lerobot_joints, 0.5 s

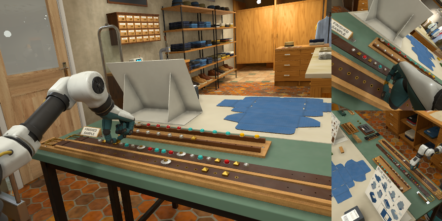R joints -3 23 120 19 -80 15, 417 -300 51, -4 6 -100, 100 -4 -4, 3, tips 18 34 106, 19 58 108, 7 45 62, -10 43 56, -22 42 51. Torso joints 418. Base. Camera -114 -829 343, 81 52 -27, 52 -85 -10
{"j1.pos": -2.7, "j2.pos": 22.6, "j3.pos": 119.7, "j4.pos": 19.2, "j5.pos": -79.9, "j6.pos": 14.6, "grip.pos": 3, "thumb_x.pos": 17.7, "thumb_y.pos": 33.6, "thumb_z.pos": 106.2, "index_x.pos": 18.5, "index_y.pos": 57.8, "index_z.pos": 108.0, "middle_x.pos": 6.7, "middle_y.pos": 45.4, "middle_z.pos": 62.4, "ring_x.pos": -10.0, "ring_y.pos": 42.7, "ring_z.pos": 55.9, "little_x.pos": -21.8, "little_y.pos": 41.5, "little_z.pos": 51.0, "t1.pos": 418.4, "forward.pos": 0.0, "left.pos": 0.0, "turn_left.pos": 0.0}

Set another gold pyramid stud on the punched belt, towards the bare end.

{"j1.pos": -3.2, "j2.pos": 24.2, "j3.pos": 119.2, "j4.pos": 20.6, "j5.pos": -78.8, "j6.pos": 15.3, "grip.pos": 0, "thumb_x.pos": 17.7, "thumb_y.pos": 36.4, "thumb_z.pos": 104.1, "index_x.pos": 19.1, "index_y.pos": 53.5, "index_z.pos": 105.4, "middle_x.pos": 6.7, "middle_y.pos": 44.6, "middle_z.pos": 63.0, "ring_x.pos": -10.1, "ring_y.pos": 42.9, "ring_z.pos": 55.8, "little_x.pos": -21.3, "little_y.pos": 41.1, "little_z.pos": 51.3, "t1.pos": 418.4, "forward.pos": 2.1, "left.pos": 78.0, "turn_left.pos": 0.1}
